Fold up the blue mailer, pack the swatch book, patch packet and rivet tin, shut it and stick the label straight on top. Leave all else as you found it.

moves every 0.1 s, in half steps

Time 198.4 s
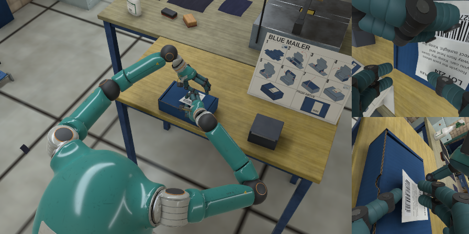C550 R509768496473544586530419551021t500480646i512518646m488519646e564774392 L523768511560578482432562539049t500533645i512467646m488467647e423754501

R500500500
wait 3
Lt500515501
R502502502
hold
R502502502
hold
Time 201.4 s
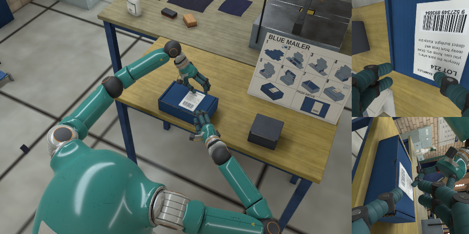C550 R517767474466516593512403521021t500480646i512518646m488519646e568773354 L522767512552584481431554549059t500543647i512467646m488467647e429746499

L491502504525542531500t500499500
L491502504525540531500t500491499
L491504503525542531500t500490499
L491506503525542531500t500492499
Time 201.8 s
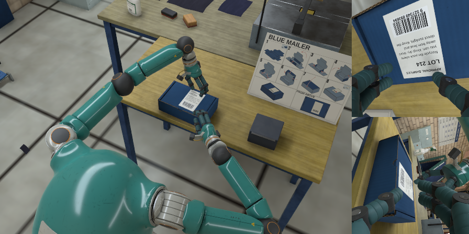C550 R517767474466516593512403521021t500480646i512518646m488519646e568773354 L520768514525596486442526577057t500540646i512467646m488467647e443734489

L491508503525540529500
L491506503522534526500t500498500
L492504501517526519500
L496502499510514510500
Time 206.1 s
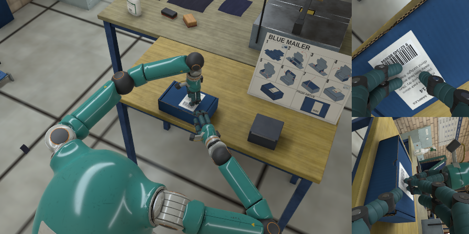C550 R517767473466516593512403521021t500480646i512518646m488519646e568773354 L512774506497600509467490594023t500521646i512481646m488481646e442732490

L497508504i500499501m500497502
L497500504
L498492502m500496502
L490486488496500499500
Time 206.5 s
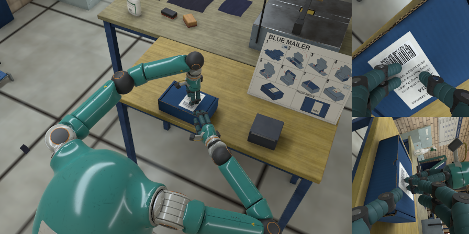C550 R517767474466516593512403521021t500480646i512518646m488519646e568773354 L512772505497600509467490594025t500521646i512480647m488479648e442732490

L484484475491500496500m500499500e474486518
L481498472489500496500m500501499e468484521
L485510473491500496500m500502499e472492519
L491518482e481502515
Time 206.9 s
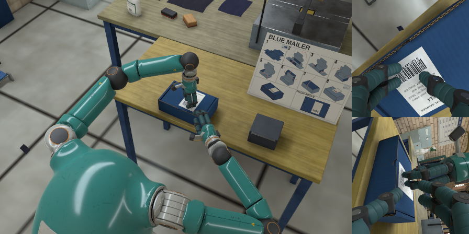C550 R517767474466516593512403521021t500480646i512518646m488519646e568773354 L508773499500600502467498594024t500521646i512480647m488479647e436729494

L497520493e491506506
L500510498504500503500
L500506500508500503500
L500506500511500504500
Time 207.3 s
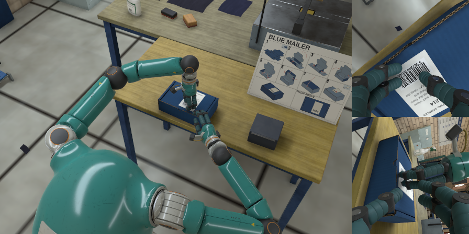C550 R517767474466516593512403521021t500480646i512518646m488519646e568773354 L508774499499600505467494594024t500521646i512480647m488480646e435729494

L500506502511500504500
Li500500499
hold
L499508504502500502500
hold
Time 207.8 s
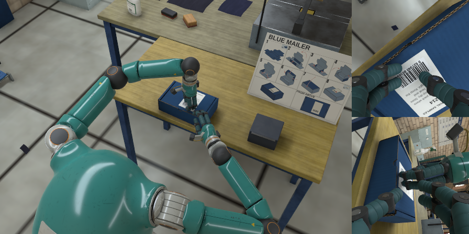C550 R517767474466516593512403521021t500480646i512518646m488519646e568773354 L508774499498600509467490594024t500521646i512480646m488480646e435729494

L499504504i500500501
L497494508
L494484513504498501500
L485488526509500497500
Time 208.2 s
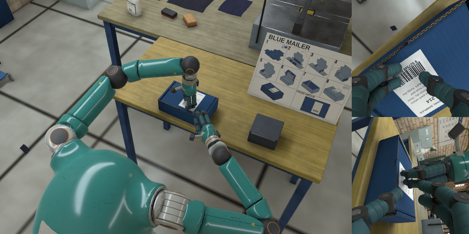C550 R517767474466516593512403521021t500480646i512518646m488519646e568773354 L507772500497599511466489594024t500521646i512480647m488480647e435728494

L479500535511500494500
L485514528
L496518511502500498500
L502512500
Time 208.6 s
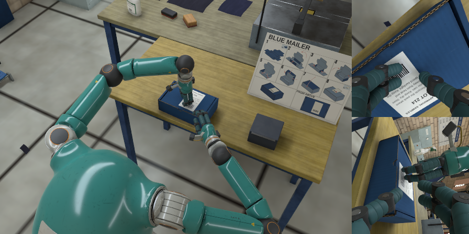C550 R516767474466516593512403521021t500480646i512518646m488519646e568773354 L504774505500599515466486593023t500521646i512481646m488480647e430728497

hold
Li500498501
Lm500498500
Rt500496500i500505501m500504501 L500504502t500504500i500493501m500494500
Rt500487500i500513501m500513501 L500484502t500512500i500483501m500484500
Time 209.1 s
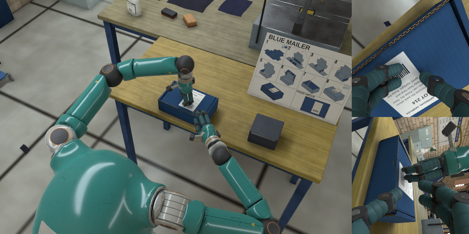C550 R517767474466516593512403521025t500478646i512521647m488521647e568773354 L504773505500599515466486593027t500523646i512480646m488478646e430728497

Rt500480500i500521500m500521500 L495462503t500520500i500471500m500475500
Rt500480500i500520500m500520500 L471446505t500519500i500477500
L441448510i500489500m500489500e442458516
L420460514i500498500e421460522
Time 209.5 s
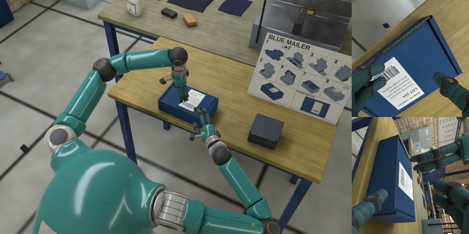C550 R517767474466516593512403521067t500457646i512541647m488541647e568773354 L495763507500599516466485593069t500543646i512456647m488457647e424722498

L410472516e410482526
L408480516500500500500i500501500e409480520
L410480516e408474512
L425482513e424484507
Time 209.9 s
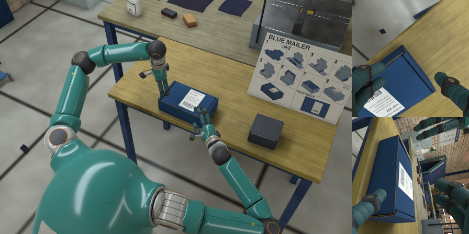C550 R517767474466516593512403521069t500456646i512542647m488542647e569773354 L476758510501599516466485593070t500544646i512456647m488457647e404717502

L443488510e446496505
L471494505e473498501
L491498503
L500500500
hold
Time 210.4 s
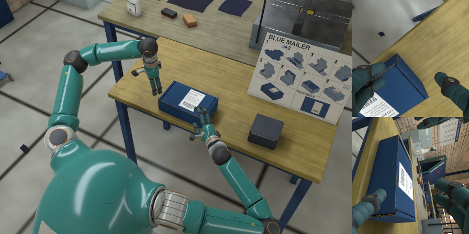C550 R517767474466516593512403521069t500456646i512542647m488542647e568773354 L470757511500599516466485593070t500544646i512456647m488457647e397716503

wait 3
R498500498
hold
R500500500
hold
hold
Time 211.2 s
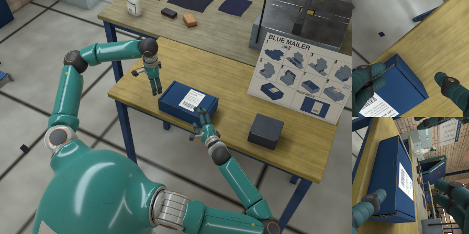C550 R516767473466516593512403521069t500456646i512542647m488542647e568773354 L470757511500599516466485593070t500544646i512456647m488457647e397716503

R517488487
R534474471
R546466461
R551464456500502500500
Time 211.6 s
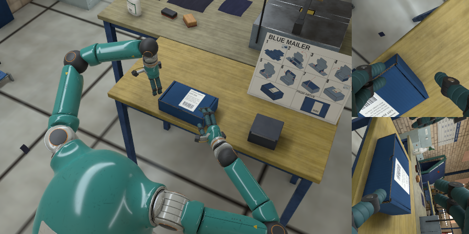C550 R522762468466516593512403521069t500456646i512542647m488542647e570759345 L470757511500599516466485593070t500544646i512456647m488457647e397716503

R543470463
R526480478
R516486489502500500500
R516490489502502500500
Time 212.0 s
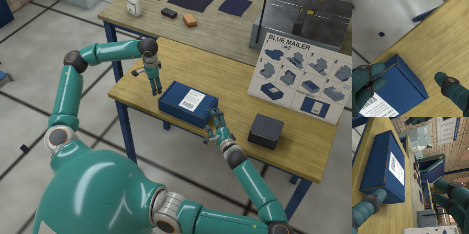C550 R528757463466516593512403521069t500456646i512542647m488542647e568740337 L470757511500599516466485593070t500544646i512456647m488457647e397716503

R519490485
R515490486
R505494493
hold
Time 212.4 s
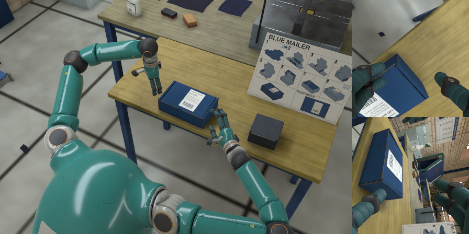C550 R531756461467515593513403521069t500456646i512542647m488542647e565733334 L470757511500599516466485593070t500544646i512456647m488457647e397716503

hold
hold
hold
hold
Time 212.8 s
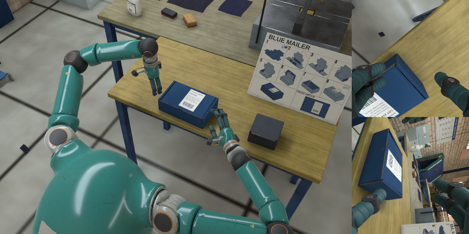C550 R531756461467515593513403520069t500456646i512542647m488542647e565733334 L470757511500599516466485593070t500544646i512456647m488457647e397716503

hold
hold
hold
hold
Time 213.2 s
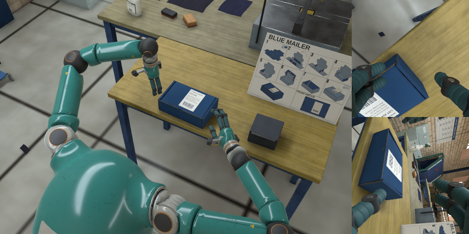C550 R531756461467515593513403520069t500456646i512542647m488542647e565733334 L470757511500599516466485593070t500544646i512456647m488457647e397716503

done
